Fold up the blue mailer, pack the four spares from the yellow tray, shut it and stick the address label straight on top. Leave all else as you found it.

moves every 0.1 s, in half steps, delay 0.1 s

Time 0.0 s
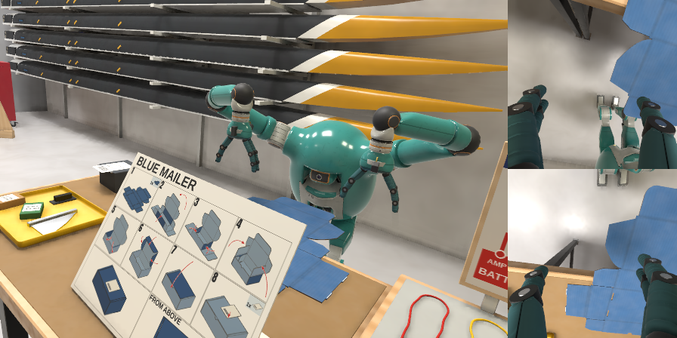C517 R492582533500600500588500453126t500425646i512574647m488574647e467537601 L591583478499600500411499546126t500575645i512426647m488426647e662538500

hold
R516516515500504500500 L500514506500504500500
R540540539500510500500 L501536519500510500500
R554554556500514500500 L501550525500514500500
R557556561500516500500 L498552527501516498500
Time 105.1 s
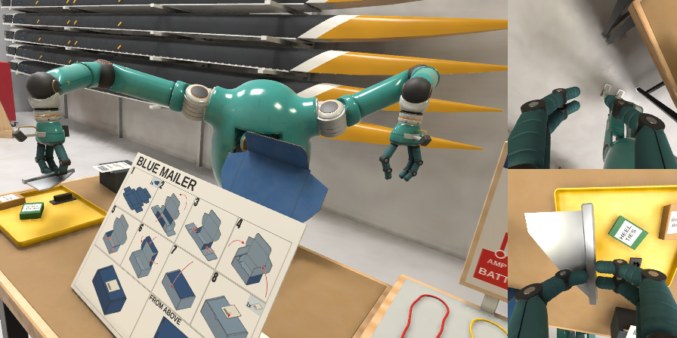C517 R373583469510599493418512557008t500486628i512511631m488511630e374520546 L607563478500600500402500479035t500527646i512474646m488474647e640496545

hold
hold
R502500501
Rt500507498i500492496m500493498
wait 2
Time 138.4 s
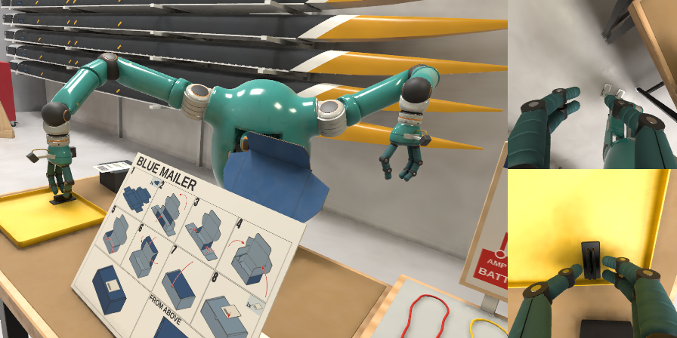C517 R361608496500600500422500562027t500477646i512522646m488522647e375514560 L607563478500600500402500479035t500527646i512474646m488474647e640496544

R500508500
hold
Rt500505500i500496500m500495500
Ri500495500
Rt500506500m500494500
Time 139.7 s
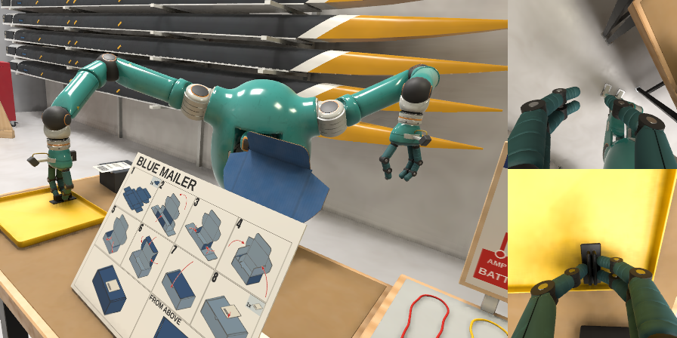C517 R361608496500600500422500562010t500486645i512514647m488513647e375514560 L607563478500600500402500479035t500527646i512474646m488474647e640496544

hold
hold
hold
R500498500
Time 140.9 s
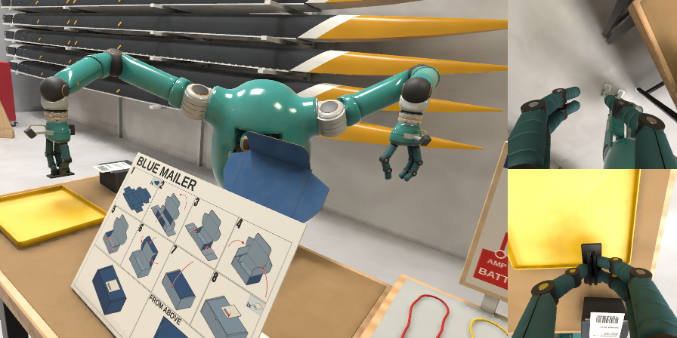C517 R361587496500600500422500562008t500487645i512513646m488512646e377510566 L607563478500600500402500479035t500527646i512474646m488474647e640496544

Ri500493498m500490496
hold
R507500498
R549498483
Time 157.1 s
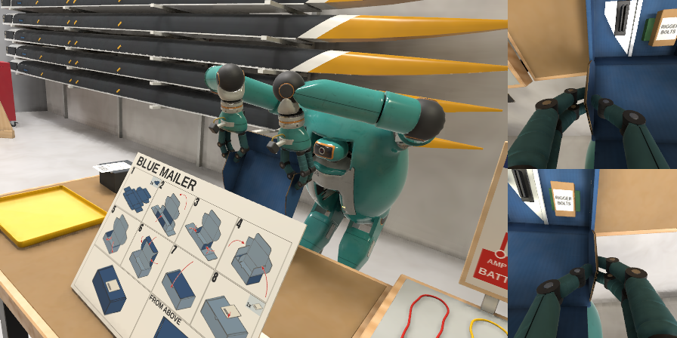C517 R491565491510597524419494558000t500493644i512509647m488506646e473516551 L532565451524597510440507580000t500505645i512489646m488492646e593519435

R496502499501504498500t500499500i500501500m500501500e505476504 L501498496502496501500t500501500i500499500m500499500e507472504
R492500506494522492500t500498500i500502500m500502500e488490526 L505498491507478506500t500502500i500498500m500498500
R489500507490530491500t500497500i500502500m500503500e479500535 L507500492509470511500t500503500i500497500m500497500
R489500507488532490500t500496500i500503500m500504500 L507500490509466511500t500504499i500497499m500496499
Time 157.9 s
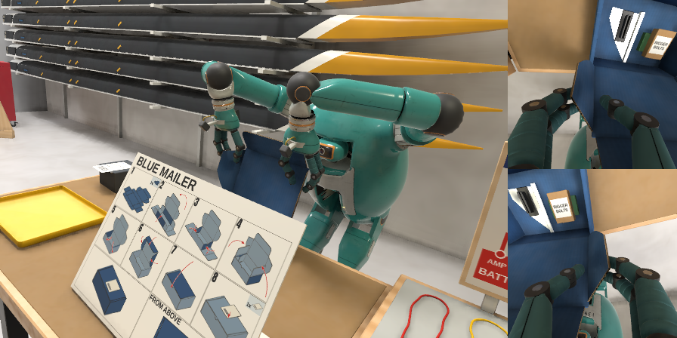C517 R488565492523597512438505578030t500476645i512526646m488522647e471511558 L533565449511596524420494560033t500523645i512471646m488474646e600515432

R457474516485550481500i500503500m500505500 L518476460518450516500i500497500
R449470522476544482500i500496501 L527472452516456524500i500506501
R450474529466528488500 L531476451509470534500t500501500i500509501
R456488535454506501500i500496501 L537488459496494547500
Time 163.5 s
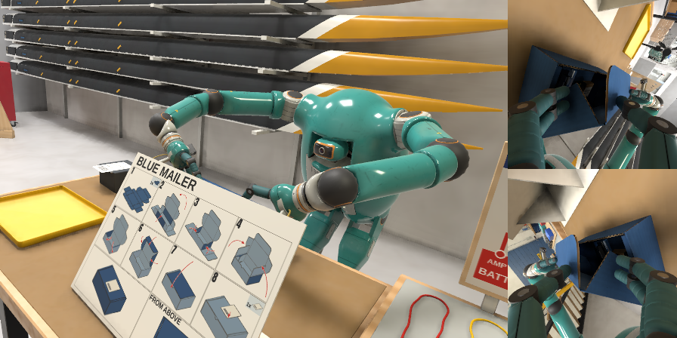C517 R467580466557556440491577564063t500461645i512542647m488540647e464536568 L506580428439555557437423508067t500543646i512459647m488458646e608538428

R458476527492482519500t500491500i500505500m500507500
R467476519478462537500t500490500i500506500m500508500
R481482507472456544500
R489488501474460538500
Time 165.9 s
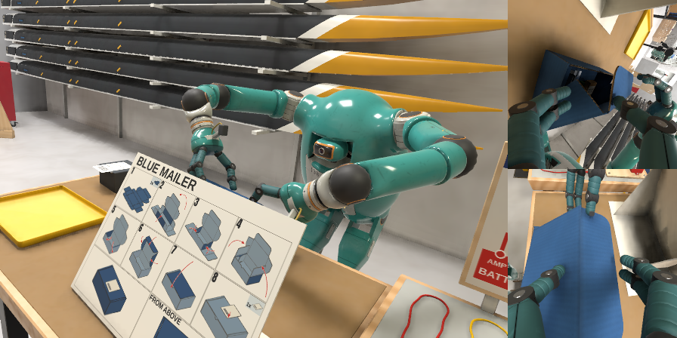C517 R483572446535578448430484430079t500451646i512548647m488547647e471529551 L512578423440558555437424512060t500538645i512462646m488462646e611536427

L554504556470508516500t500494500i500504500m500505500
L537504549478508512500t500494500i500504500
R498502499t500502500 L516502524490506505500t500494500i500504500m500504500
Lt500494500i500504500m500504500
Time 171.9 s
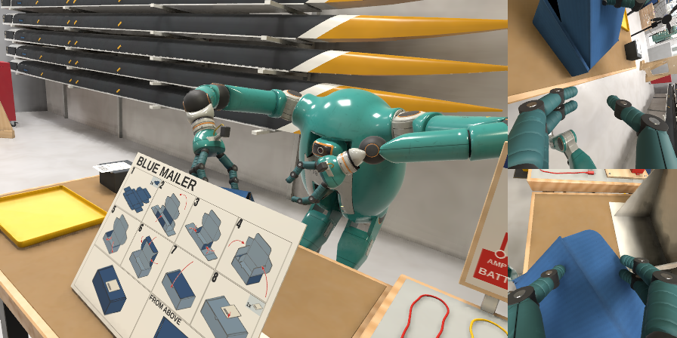C517 R484572445535578448430484430079t500451646i512548647m488547647e470529550 L535578472427562529465430562042t500530646i512471647m488470647e646523431

B501494506
R501502498499504502500t500499500 B500493506
B500492506
R502500499500502500500 B500491506
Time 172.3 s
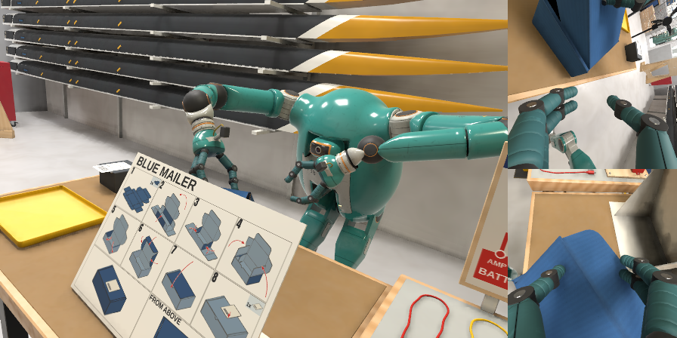C517 R484573445534578448430484430079t500451646i512548647m488547647e468529550 L534578473426562527464430562042t500530646i512471647m488470647e646523434

R502502499500504500500 B500491507
B501491508
R502500501500502500500 B501490508
R502500499500504500500t500500499 B500489508
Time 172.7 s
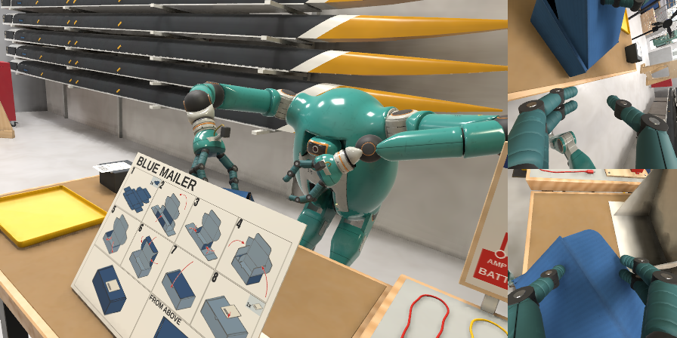C517 R484573445534578448430484430079t500451646i512548647m488547647e465528550 L534578474426562526463430561042t500530646i512471647m488470647e646523437

R502500499 B500489509
R502500499498504499500 B501488510
R502502499500504500500 B501488510
R500502500500504500500 B500487510
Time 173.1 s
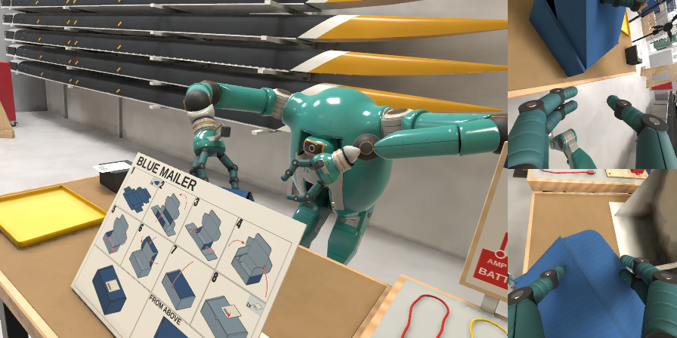C517 R484572445535578447430484430079t500451645i512548647m488547647e461528550 L532578476425562523461430560042t500530646i512471647m488470647e646523443

R502502499500506500500t500500501 B500487510
B501487511
R502502499500504500500 B501486511
R503502497500504500500 B501485511
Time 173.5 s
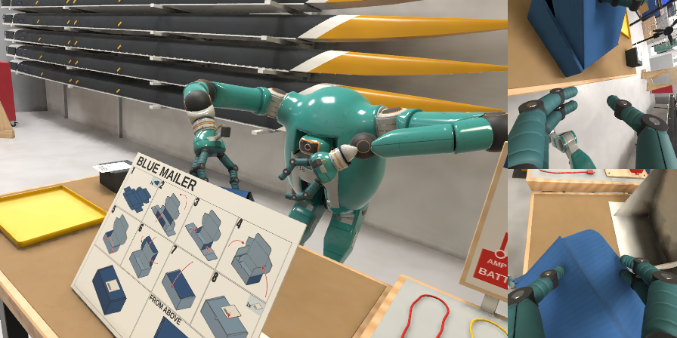C517 R484572445534578447430484430079t500451645i512548647m488548647e458527550 L531578478424562521460430559042t500530646i512471647m488471647e645523447

R502500499500506500500 B501485512
R502500499 B500485512
R504502499500504500500t500501500 B500485512
R504502499500506500500 B501485512
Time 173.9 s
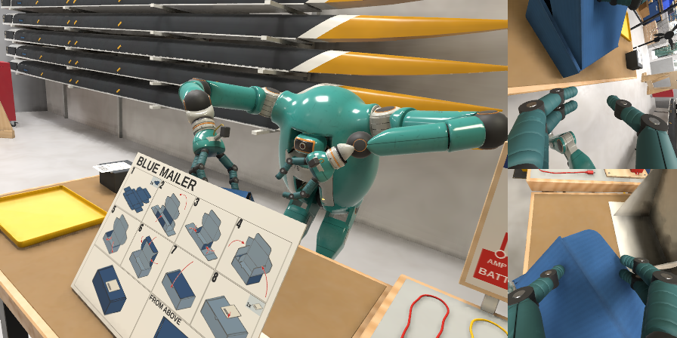C517 R483573445535578448430484430080t500450646i512548647m488548647e453526549 L529578480424562519458430557042t500530646i512471647m488471647e644523453

R502500499499506502500 B501484513
R503500497499506502500 B501483513
R502500499500506500500 B501483513
R502502499 B501484513
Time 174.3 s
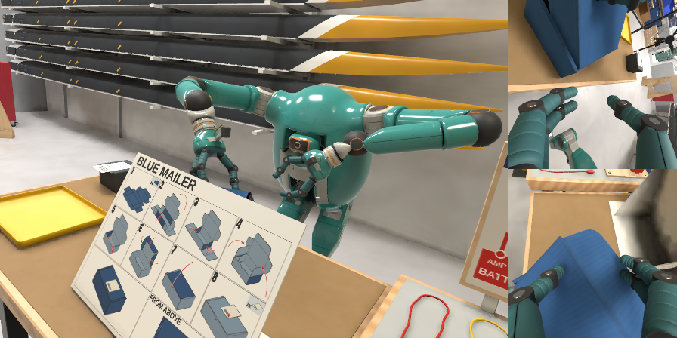C517 R484573445534578447430484431080t500451646i512548647m488548647e449525548 L527578481423562516455430556042t500530646i512471647m488471647e643523460

R502502499500504500500 B501484514
R505500497500506500500 B501483514
R504500499500506500500 B500482514
R504500499498506499500 B500482514
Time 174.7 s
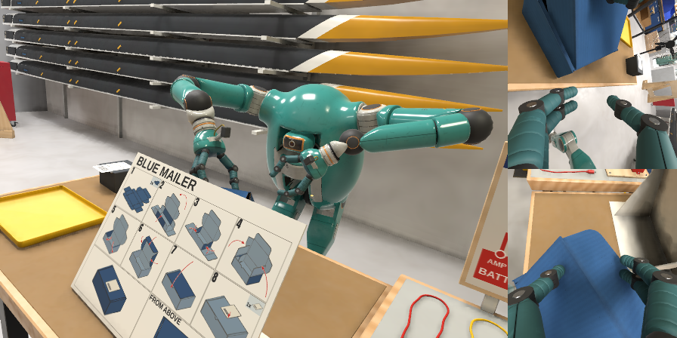C517 R484573445534578448430484430080t500451646i512548647m488548647e443524547 L525578484422562512453430553042t500530646i512471647m488470647e641523468

R504500499498506499500 B501483514
R503500497500506500500 B501483514
R503502497500506500500 B501482514
R504502499500506500500 B501482514
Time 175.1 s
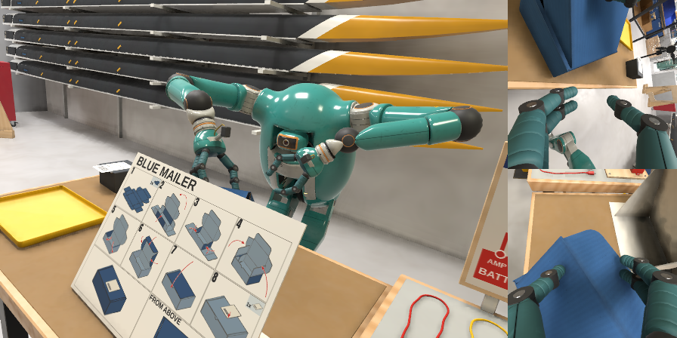C517 R484573445535578447430484430079t500451646i512548647m488548647e438523545 L522578486422562509451430551042t500530646i512471647m488471647e640523475

R502500499500506500500 B501483514
R505502497500506500500 B501483514
R505502497500506500500 B501482514
R502502499500506500500 B501482514
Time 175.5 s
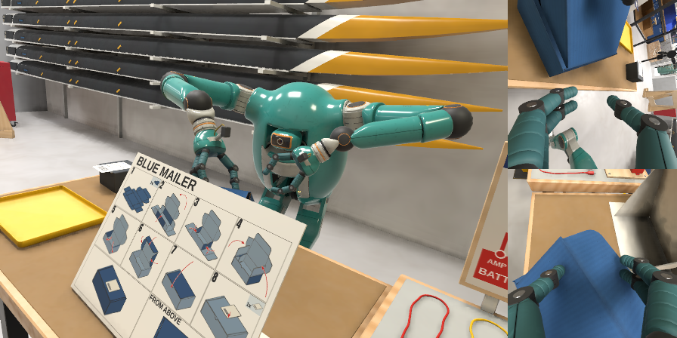C517 R484573445535578447430484431079t500451646i512548647m488548647e434523544 L520578487421562506449430549042t500530646i512471647m488471647e638523480

R502500499500506500500 B500483514
R504500499499506502500 B500483514
R504500499499504502500 B501483513
R502502499500504500500 B501483513
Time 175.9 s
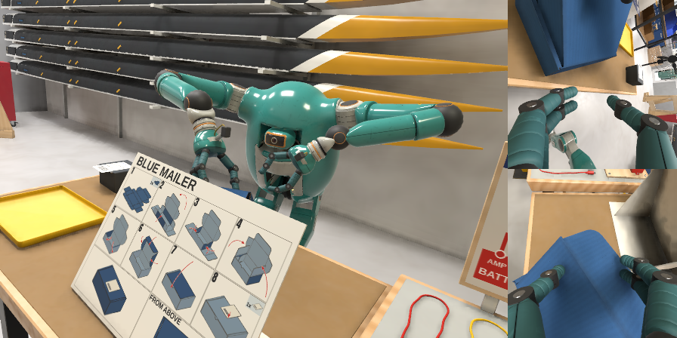C517 R484572445534578447430484431079t500451646i512548647m488548647e429521541 L517578489421562502446430547042t500530646i512471647m488471647e635523489

R501502496500506500500 B501483513
R502502499500506500500 B501483513
R504500499500506500500 B501484513
R502500499500506500500 B501484513
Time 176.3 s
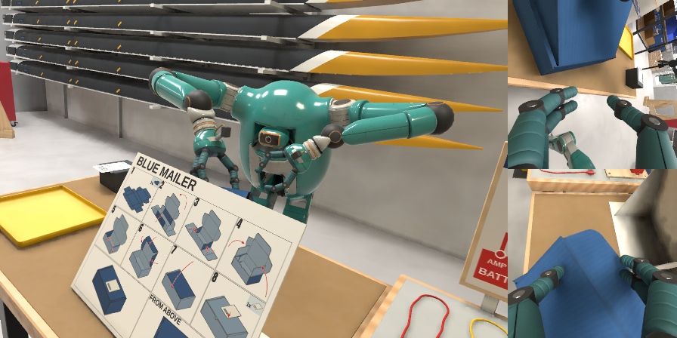C517 R484573445534578447430484431080t500451646i512548647m488548647e426520539 L515578491421562499445430545042t500530646i512471647m488471647e633523493

R504500499500504500500 B501485513
R504502499500504500500 B500485512
R503502497500504500500 B500485512
R502500499500504500500 B501485512
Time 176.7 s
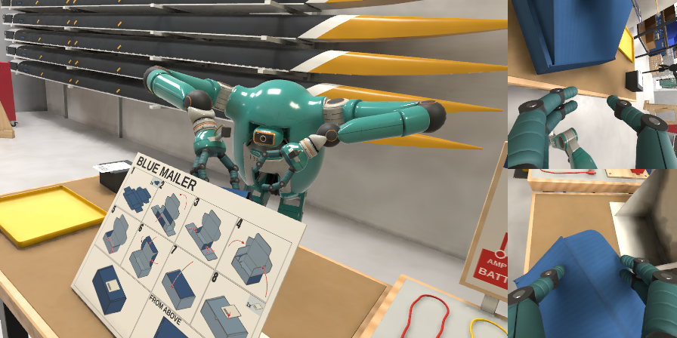C517 R484573445534578447430484430079t500451646i512548647m488548647e422519536 L512578492421562496443430543042t500530646i512471647m488471647e630523501

R502500499500506500500 L500500500 B501486511
R502502499500506500500 B501486511
R502502499 B500487511
R502500499500504500500 B500487510
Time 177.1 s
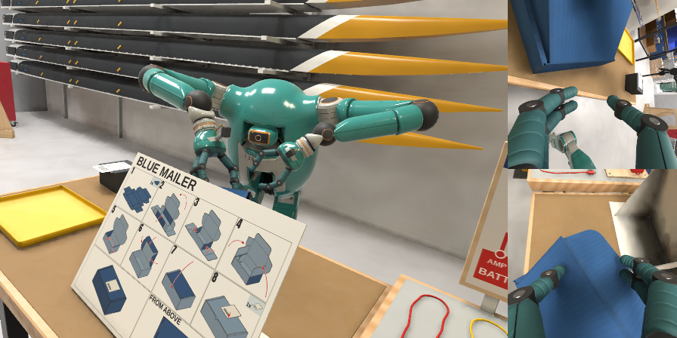C517 R484573445534578447430484431080t500451646i512548647m488548647e420519535 L510578493421562494442430541042t500530646i512471647m488471647e628523505

R504500499500504500500t500500499 B500487510
R502500499500504500500 B501488510
R502500499500504500500t500499500 B501489509
R504502499500504500500 B501489508
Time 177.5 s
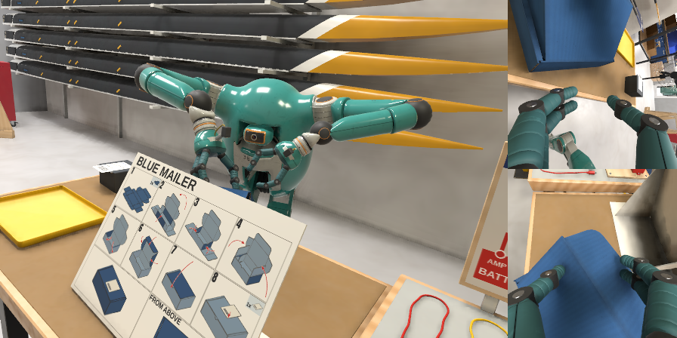C517 R484573445535578447430484431079t500451645i512548647m488548647e417518532 L508578494422562491440430539042t500530646i512471647m488471647e625523510

B500489508
R502500501500502500500 B500490508
R501500498500504500500 B500491508
R502500499 B501491507
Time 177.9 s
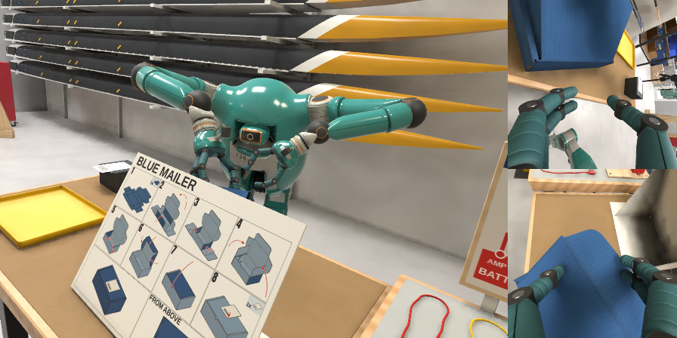C517 R484573445535577447430484430080t500450645i512548647m488548647e415517530 L506578495422562489439430537042t500530646i512471647m488471647e623523514

R502502499502504501500t500501500 B501492507
B500493506
R502500499500502500500 B500493505
B500493505
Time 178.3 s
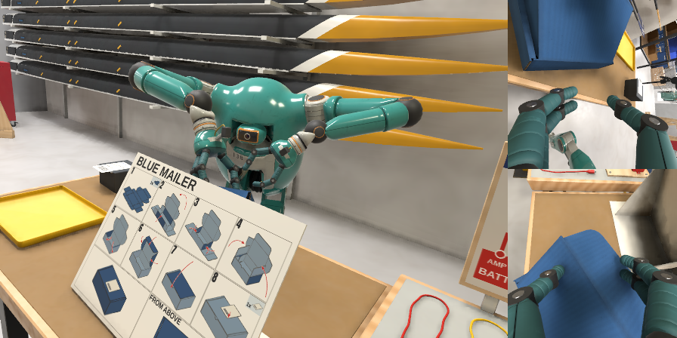C517 R484573445534578448430484430080t500450645i512548647m488548647e414517529 L505578495422562488439430536042t500530646i512471647m488471647e622523516

R502500499500502500500 B500494505
B500495504
B500496503
R500500500500502500500 B500496503
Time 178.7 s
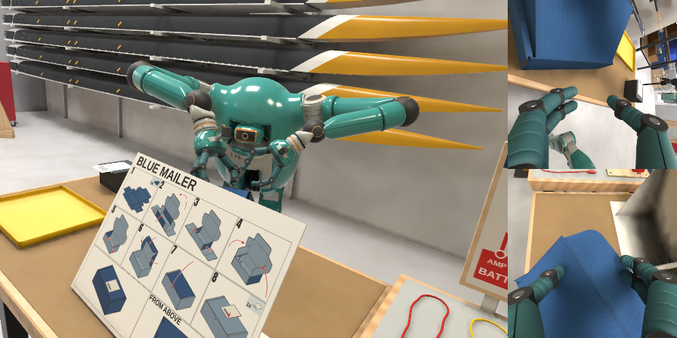C517 R484573445534578448430484430080t500451645i512548647m488548647e413517528 L504578496422562487438430535042t500530646i512471647m488471647e621523518

B500497503
B501497502
B501498502
R501502498
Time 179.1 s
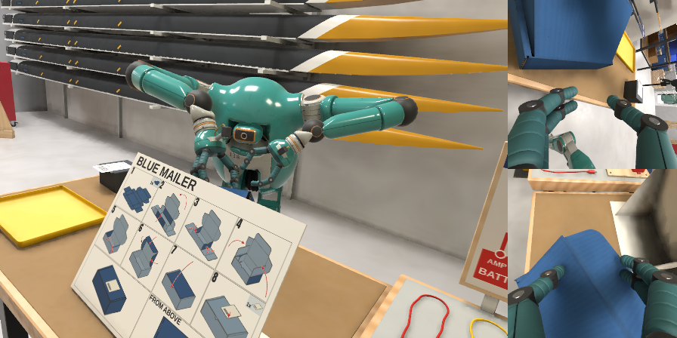C517 R484573445534578448430484430080t500451645i512548647m488548647e412517527 L504578496423562486438430535042t500530646i512471647m488471647e620523519

hold
hold
R490498499498488501500 L469530491
R481498501496474501500 L438560483
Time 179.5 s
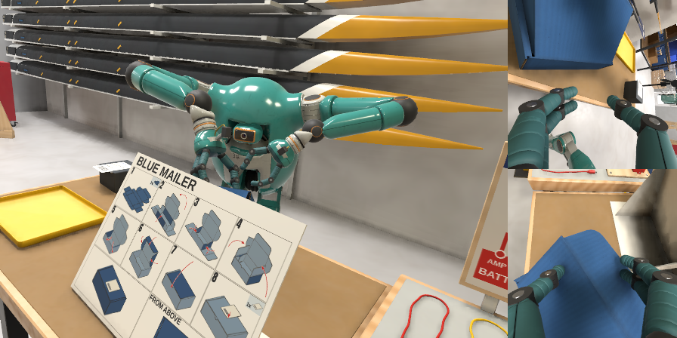C517 R484573445535578448431484429080t500451645i512548647m488548647e411517527 L504579496423562485438430535042t500530646i512471647m488471647e618525517

R473500498496470501500 L424572481
R475498499495470503500 L427566480
R477496499495470503500 L443546481
R477498499495468503500 L460526480
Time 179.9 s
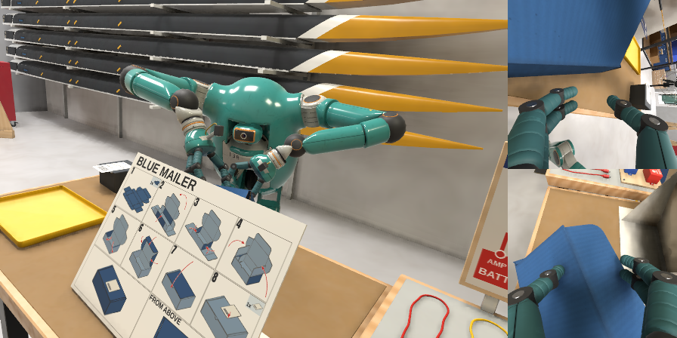C517 R480572445544577453446481418080t500450645i512548647m488548647e407521529 L489592492423562486438430535042t500530646i512471647m488471647e607537507

R475498499495468503500 L469516478500498500500
R477498499495470503500 L473512479e469508484
R477498499495470503500 L483506487e482500490
R479498500495472503500
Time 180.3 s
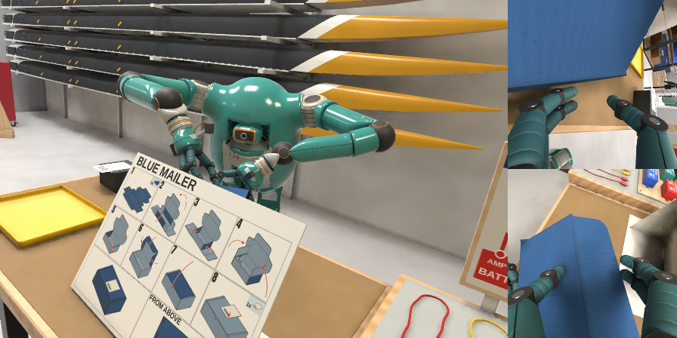C517 R475571445552576462467477408080t500451645i512548647m488548647e404526530 L482596488423562486438430534042t500530646i512471647m488471647e599542503

R489500501498482501500
Rt500501501
Li500500499
hold
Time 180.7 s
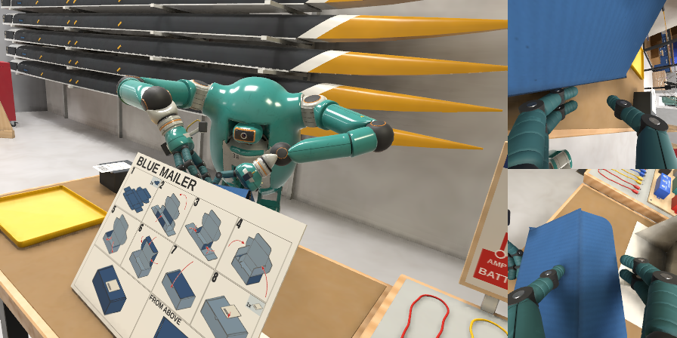C517 R473571446556576468480475405080t500451646i512548647m488548647e404529530 L481597488423562486438430534042t500530646i512471646m488471647e598542502

Rt500501500
hold
L501498498
R500502500
Li500500501
L501500498
R500500500
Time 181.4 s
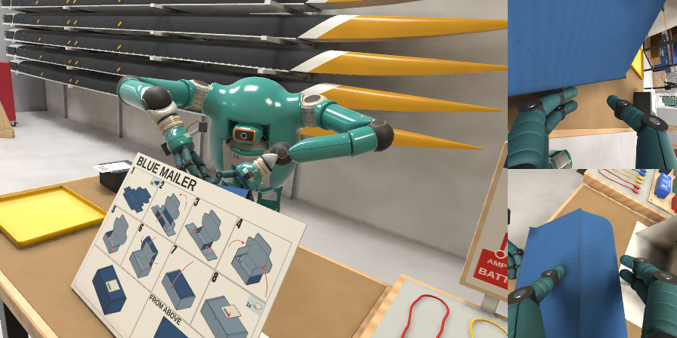C517 R473571446556576468480475405079t500451646i512548647m488548647e404528530 L481596487423562486438430534042t500530646i512471647m488471647e598541502

Rt500500499
Li500499500
R501506502507500498500
R500514506520500496500
R500518508528500496500
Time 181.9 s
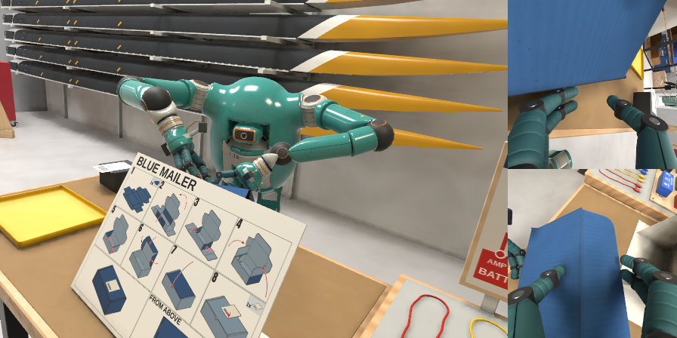C517 R473572446557577471479479404079t500451645i512548647m488548647e405529529 L481596487423562486438430534042t500530646i512471647m488471647e598541502

R503516505531500495500
R503514505529500494500
R502516507526500495500
R503520509524500497500
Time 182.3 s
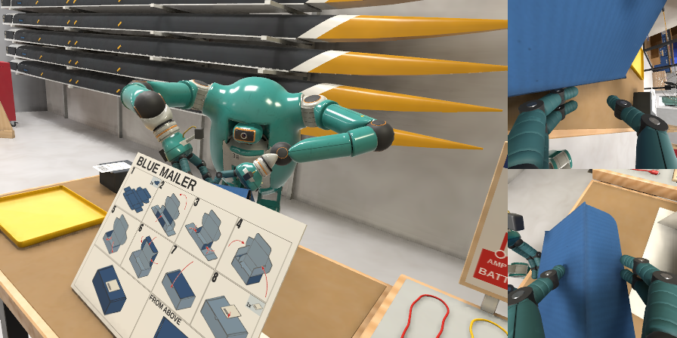C517 R473575448561579488479501402080t500451645i512548647m488549646e411531526 L481596487423562486438430534042t500530646i512471647m488471647e598541502

R504524514520500496500m500498500
R504524520514500496500 Li500498500
R504524522
R504522522499500502500m500496501
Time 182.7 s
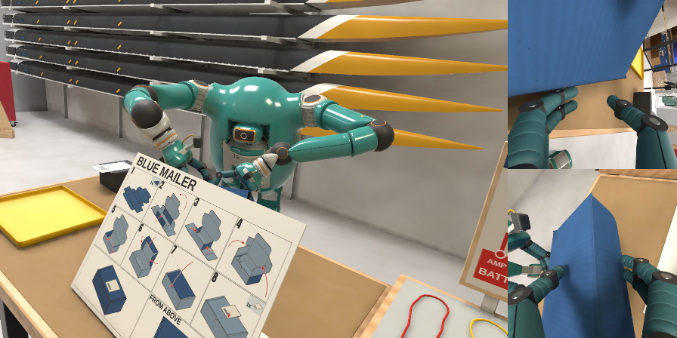C517 R474580452563578497479514403080t500451645i512548647m488550646e415534524 L481596487423562486438430534042t500530646i512471647m488471647e598541502

R505522525493500502500t500499501
R505522525489500503500m500494501
R504522522491500502500
R504518516496500501500m500492500
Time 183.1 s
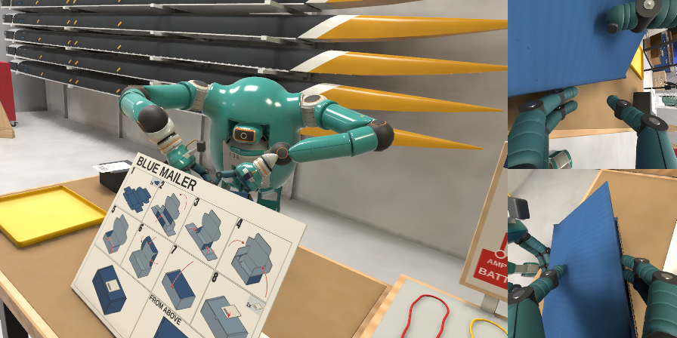C517 R475584456561579492479507403082t500450646i512549647m488552647e408536527 L481596487423562486438430534042t500530646i512471647m488471647e598541502

R502514507m500492500e493498504
R501512502i500498500m500492500
R500512500m500492500
R501510498t500504500i500496501m500494501
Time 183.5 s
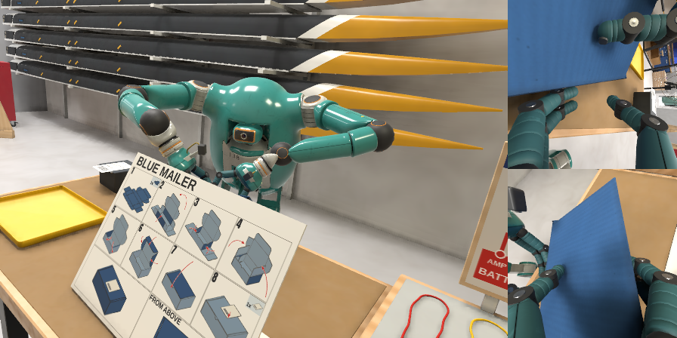C517 R475586457561579491479506402082t500450646i512549646m488549646e406536528 L481596487423562486438430534042t500530646i512471646m488471647e598541502

R501510498500500500500t500510499i500492500m500492500
R499510496498500501500t500514499i500490500m500490500
R498512491496500501500t500512500i500492500m500491501
R498512487493500502500t500506500i500498500m500497500
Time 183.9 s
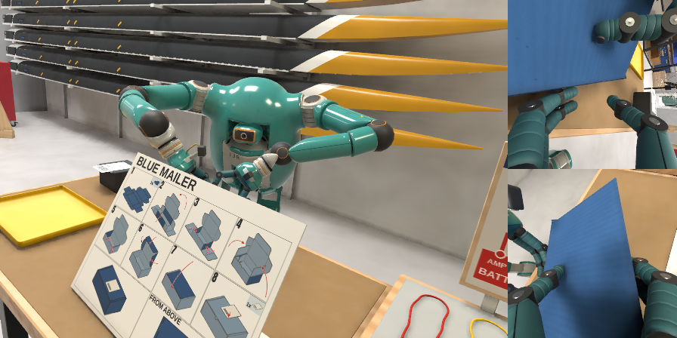C517 R475587456561579492479506402078t500450645i512545647m488546646e407537528 L481596487423562486438430534042t500530646i512471646m488471647e598541502

R498510480491502503500t500506500i500501500m500500501
R496510478486502504500t500504500i500501500m500501500
R496510480480500502500t500502500i500499500m500499500
R494514484480500504500t500501500i500499500m500499499 Li500501500
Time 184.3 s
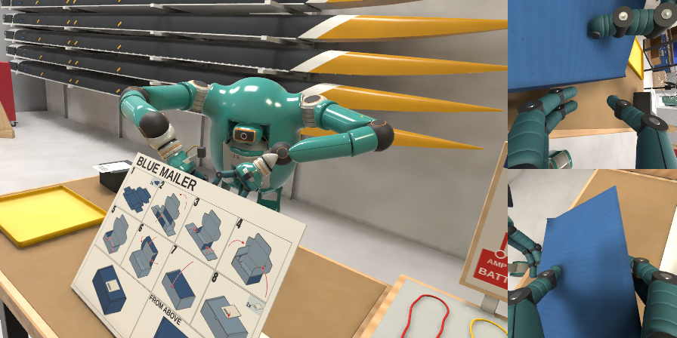C517 R474588454560579488479501402085t500446645i512548647m488549647e407537528 L481596487423562486438430534043t500530646i512470647m488471647e598541502

R495516488480500504500t500502501i500499500m500500499
R495520490482500505500t500503501i500501500m500501500
R497520491484500504500t500499501i500507500m500507500
R497518489488500505500t500498501i500510500m500510500
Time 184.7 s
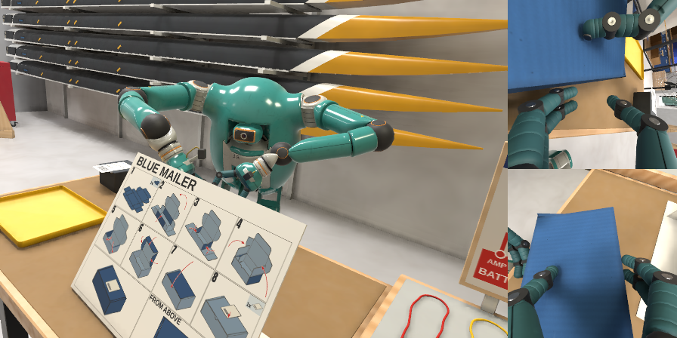C517 R474590452559578480479491403092t500441644i512550647m488551646e405537529 L481596487423562486438430534042t500530646i512471647m488471647e598541502

R495514488489500503500i500508500m500508500
R497512491t500500502i500503500m500503500
hold
Rt500504502m500499500
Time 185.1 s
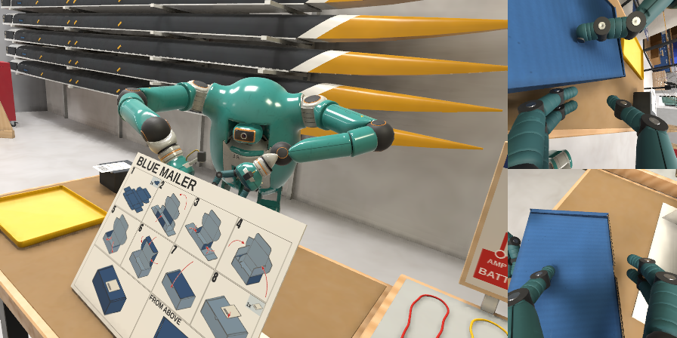C517 R474591450559578476479487403106t500435645i512558647m488559646e405538529 L481596487423562486438430534042t500530646i512471647m488471647e598541502

Rt500505501
Rt500506501
R491492502504506501500t500513501i500492500m500491500 L505484504
R482458511518516497500t500515500i500489499m500487500 L516456509
R475424520530526492500i500489500m500488500 L527436514t500498500i500502500m500502500
